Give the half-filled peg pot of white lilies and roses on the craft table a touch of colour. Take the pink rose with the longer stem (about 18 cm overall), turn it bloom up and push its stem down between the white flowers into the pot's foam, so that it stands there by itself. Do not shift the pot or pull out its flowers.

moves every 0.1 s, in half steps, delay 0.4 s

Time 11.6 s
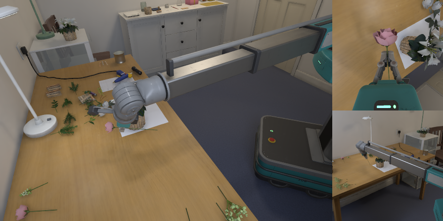C538 R454613380467585541503458591001e492572371

R495446540522524538500
R499444535519522541500
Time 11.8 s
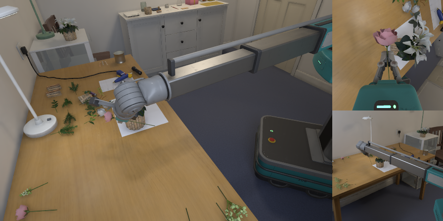C538 R453609386462575554518449584001e493572372

R501442531518520542500
R502442530517520543500
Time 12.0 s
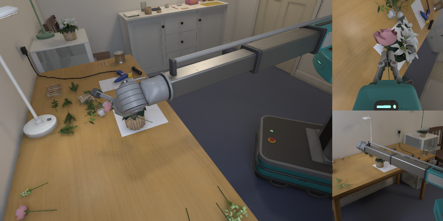C538 R452603392459565564534446577001e494572372

R505442524517518543500
R508442521515516545500
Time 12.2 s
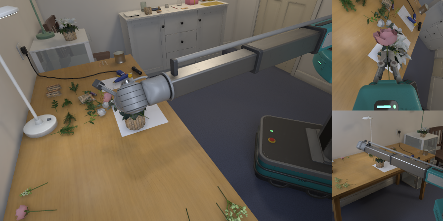C538 R452598396456553573548446569001e495572372

R509442517512514548500
R509444514510512548500
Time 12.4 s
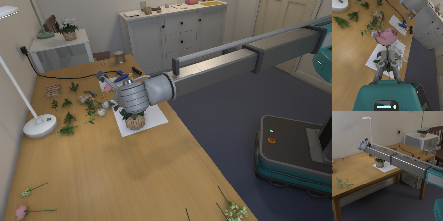C538 R452592399454540579562451561001e496572372

R512448511510510548500
R516452510508508546500
